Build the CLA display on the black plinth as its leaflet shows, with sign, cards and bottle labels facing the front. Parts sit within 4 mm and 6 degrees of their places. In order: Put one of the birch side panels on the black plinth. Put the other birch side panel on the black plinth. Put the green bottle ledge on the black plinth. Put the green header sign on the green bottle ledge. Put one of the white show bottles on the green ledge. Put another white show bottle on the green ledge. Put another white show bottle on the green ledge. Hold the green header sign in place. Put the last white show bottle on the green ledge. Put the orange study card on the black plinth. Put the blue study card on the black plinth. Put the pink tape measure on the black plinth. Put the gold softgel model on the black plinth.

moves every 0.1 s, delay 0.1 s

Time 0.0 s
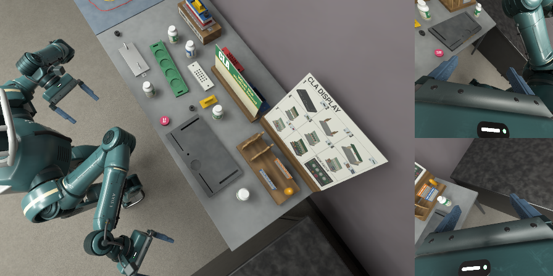C573 R461707211568566468460497408110e424687303 L386703337563559450456475414110e336723416

hold
R500497500 L500497500
R500490500e500491500 L500490500e500490500
R500482500e500482500 L500482500e500482500
R500477500e500477500 L500477500e500477500
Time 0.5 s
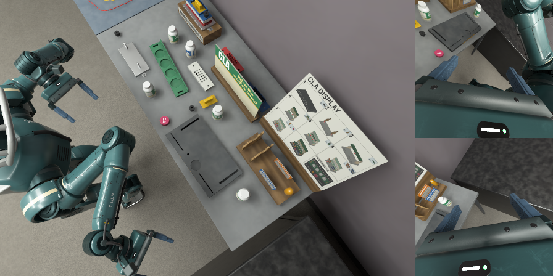C573 R462704212568566468460497408110e424685303 L386700337563559450456474414110e337722416

R500478500e500478500 L500478500e500478500
R500482500e500481500 L500482500e499482500
R500491500e500489500 L500491500e499491499
Le499498500
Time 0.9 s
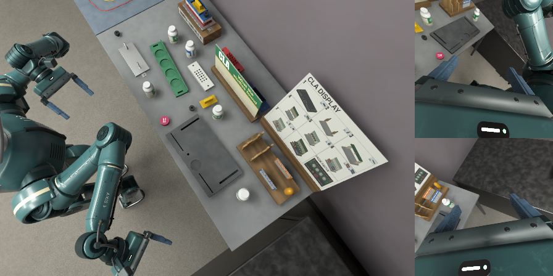C573 R461696211568566468460497408110e424676303 L386692337563559450456475414110e337713416

hold
L500499500
hold
hold
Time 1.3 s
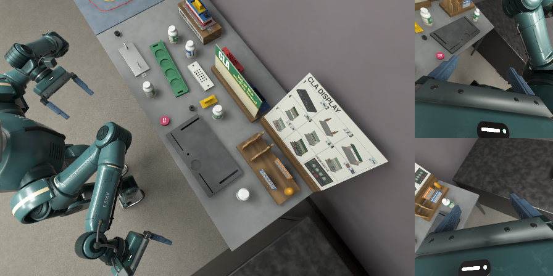C573 R461696212568566468460497408110e424676303 L386692337563559450456475414110e336712416

R502497497497501502500
R504495494493502504500
R507494491489505507500
R509492488486507508500
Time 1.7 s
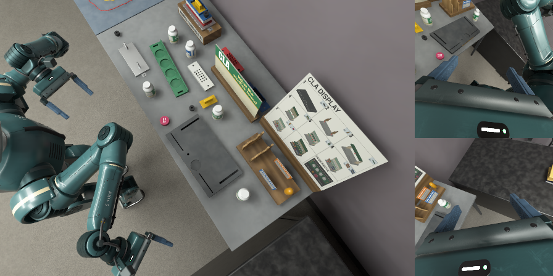C573 R462695210565566463459490410110e425677303 L386692337563559450456475414110e336712416

R510491488484508507500
R508492488483509506500
R507493490483509504500
R506493491482510502500
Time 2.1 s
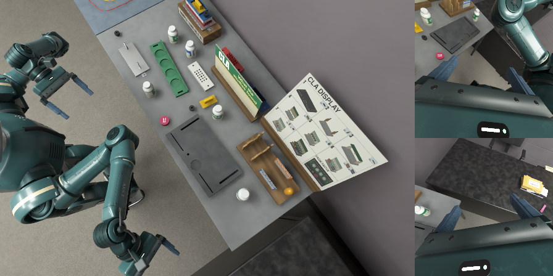C573 R466692205552562441451465420110e427688305 L386692337563559450456475414110e336712416

R505493492482509501500
R503494493482509501500
R502495494482508501500
R502495496481508501500
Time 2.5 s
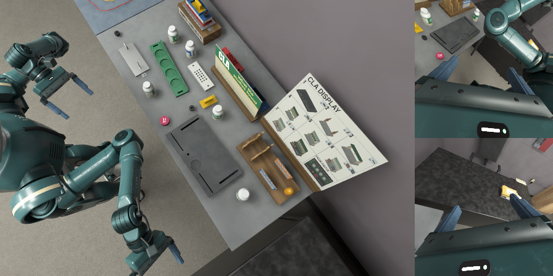C573 R468689201541545421442446439110e426702306 L386692337563559450456475414110e337712416

R501495497481508501500
R500496497481507501500
R500496497481506501500
R499496498481506501500
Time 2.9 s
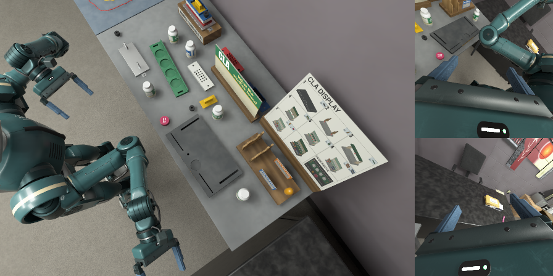C573 R468687200532522408438431462110e424719305 L386692337563559450456475414110e336712416

R499496500480505502500
R499496500480505502500
R500496501480504502500
R500497501481504502500
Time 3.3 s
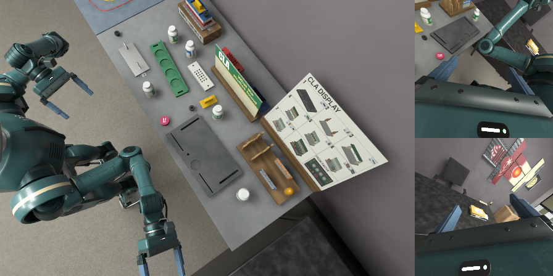C573 R468685200524496403439422488110e421735299 L386692337563559450456475414110e336712416

R499497502481503503500
R498496502480503503500
R498497502480502503500
R499497503480502503500
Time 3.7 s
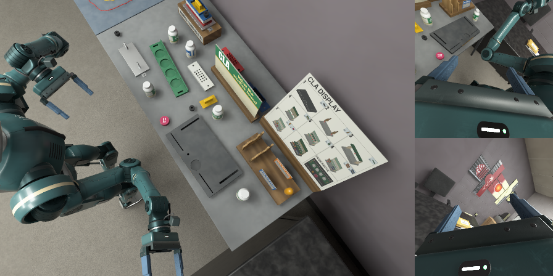C573 R467683201521469407442419514110e415750290 L386692337563559450456475414110e336712416

R499497504480501504500
R499498504480501504500
R499498504480501503500
R499498505480501503500
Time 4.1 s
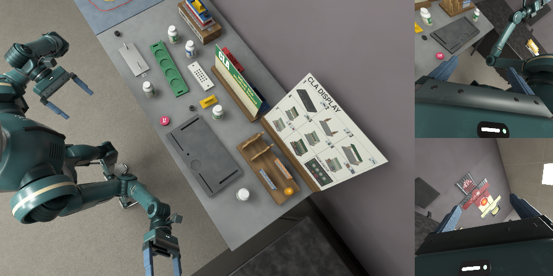C573 R467682203522446419447423537110e408762276 L386692337563559450456474414110e336712416

R499498505480501504500
R499498506480500504500
R500499506480500503500
R500499506480500502500
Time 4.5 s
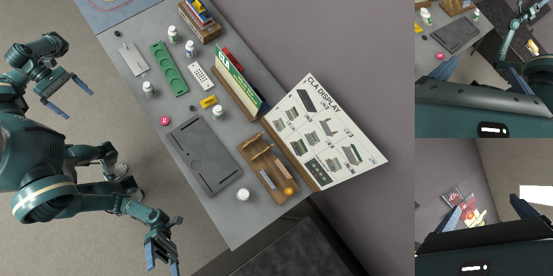C573 R467681205525426438452435558110e399770258 L386692337563559450456474414110e336712416

R499499506480500502500
R499499507480501501500
R499499507480501500500
R499500508480501499500
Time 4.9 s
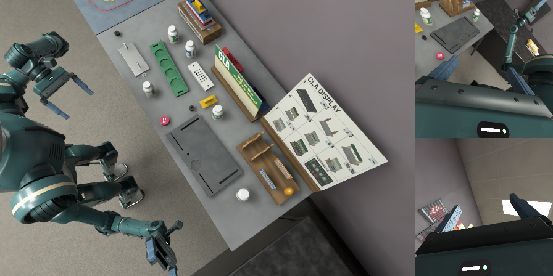C573 R467681209527412461454453575110e390771237 L386692337563559450455474414110e336712416

R498500508481501498500
R498500510481501496500
R498501513481501493500
R498504516482502491500
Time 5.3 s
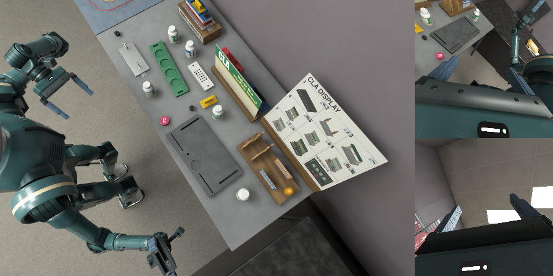C573 R466681212523404487453477585110e385766219 L386692337563559450456474414110e336712416

R497508526482503491500
R497512536482504493500
R497515542481504494500
R497515542481503494500e503490488
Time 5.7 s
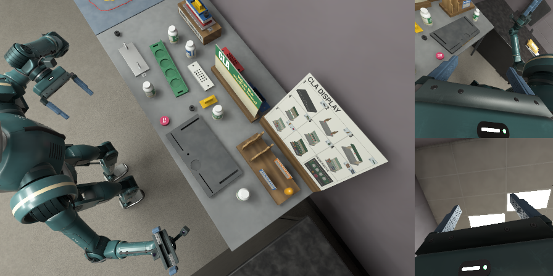C573 R465685225512402512456506590110e386761212 L386692337563559450456475414110e336712416

R496515540482503493500
R496515539482503492500
R495515537482503490500
R495515536483502489500
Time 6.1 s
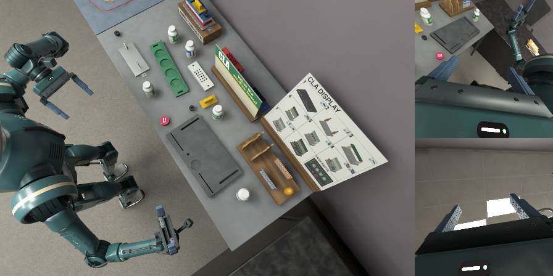C573 R464691241504407537462533586110e388757208 L386692337563559450456475414110e336712416

R495516536484502487500
R495516536485502487500
R494517536485502486500
R494517537485502486500
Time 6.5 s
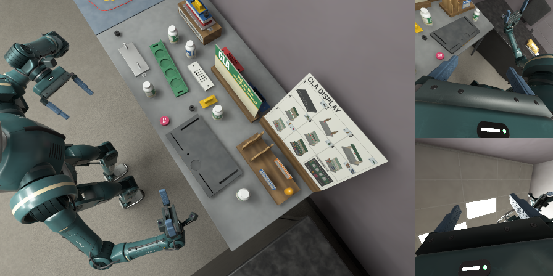C573 R462698256490419557473558577110e394754207 L386692337563559450456475414110e336712416

R494518537485502486500
R494518536486501486500
R494518536486501485500
R494519536486501485500
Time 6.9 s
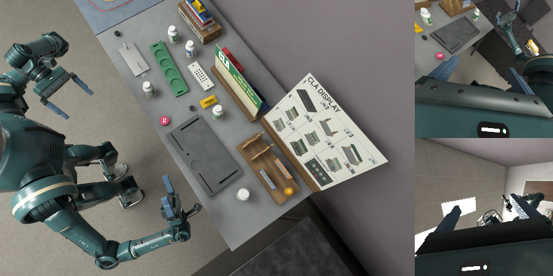C573 R459706271476436573488576564110e401751208 L386692337563559450456475414110e336712416

R495519536486502485500
R495520537486502485500
R495520537486502485500
R495521537485501486500
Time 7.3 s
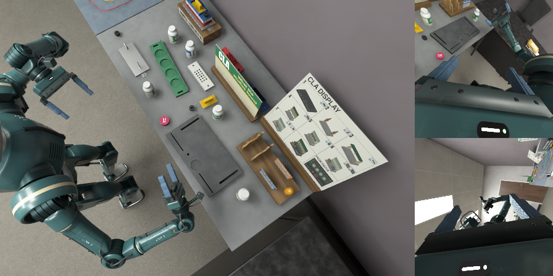C573 R457714287466458584508588547110e407748210 L386692337563559450456475414110e336712416

R495521537485501486500
R496521537485502487500
R496521537485502487500
R496521537484502487500
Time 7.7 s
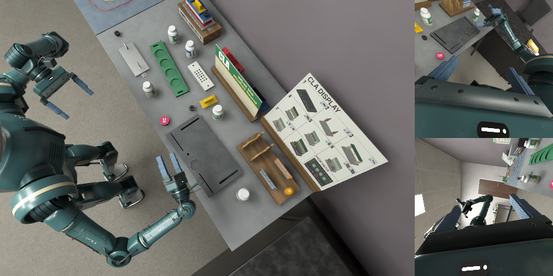C573 R456723302462484591526593527110e414745212 L386692337563559450456475414110e336712416

R496522538484503487500
R496522538484503488500
R497522537483503489500
R497522537483504489500
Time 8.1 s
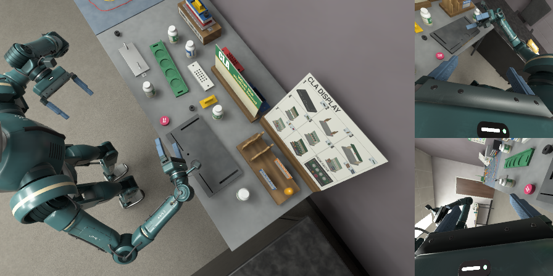C573 R454732318464512593543590505110e420741215 L386692337563559450456475414110e336712416

R497520535484504490500
R497518532486504492500
R499514524490503494500
R499510517494502495500
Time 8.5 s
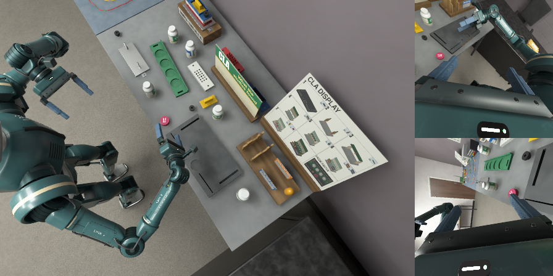C573 R454740331472536589554583484110e427737221 L386692337563559450456475414110e336712416

R500505509
R499501504499500499500
hold
hold
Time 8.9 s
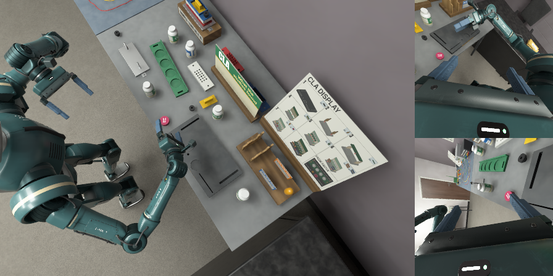C573 R454742335474540588557580480110e429737225 L386692337563559450456475414110e336712416

hold
B505499496
B515496486
B528493474
R503502500 B540489463
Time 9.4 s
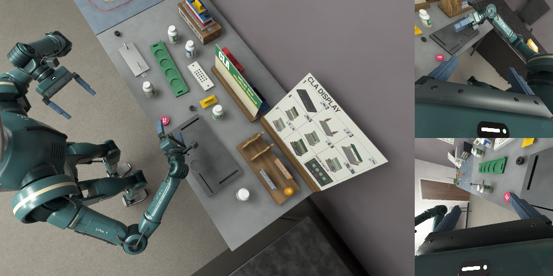C573 R457741333476540588557580479110e430737224 L390692337562559448453475415110e340712417

B550486455
B557484448
B562482443
B564481440
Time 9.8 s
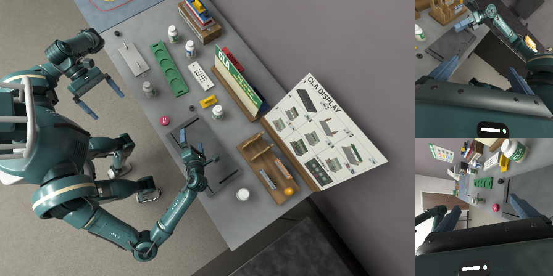C573 R483742321488540591553580471110e439737218 L417692335554559440442475422110e374712420

B563481441
B558483445
B552485451
B545488458
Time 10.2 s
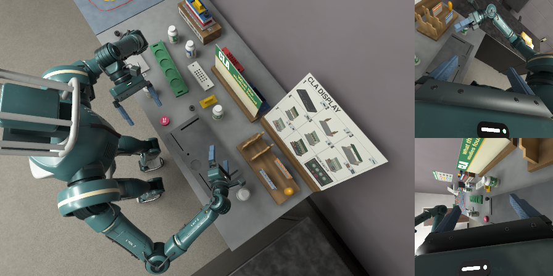C573 R511742303503540592547580463110e451737208 L448692327544559432430474433110e421712418

B534491468
B522494480
B509497491
hold
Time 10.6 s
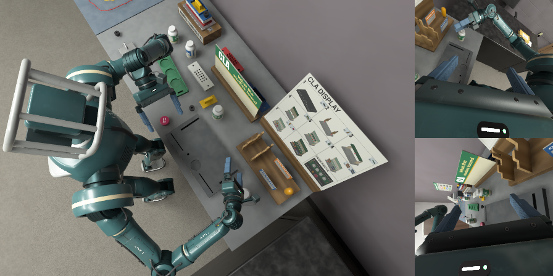C573 R524742292511540591544580459110e456737201 L463692321538559429425474439110e447712413

hold
hold
hold
hold
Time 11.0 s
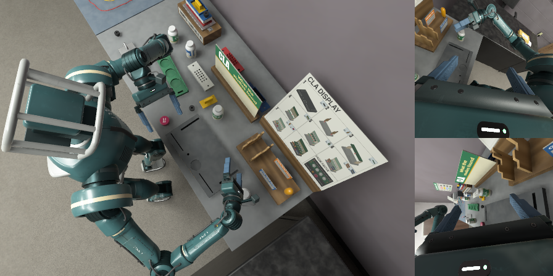C573 R523742292511540591544580459110e456737201 L462692321538559429425475439110e448712413

hold
R502503504497500498460
R505506509494501495460
R507509515491502492460
R509512519488502490460
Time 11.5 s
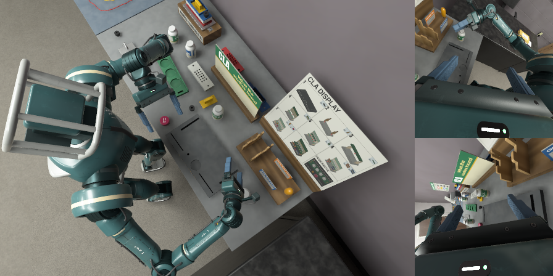C573 R524743293513544589547577456097e458736202 L462692321538559429425475439110e448712413

R511514521486502489460
R513515522485503489460
R513515522484504489464
R512514522484504489500
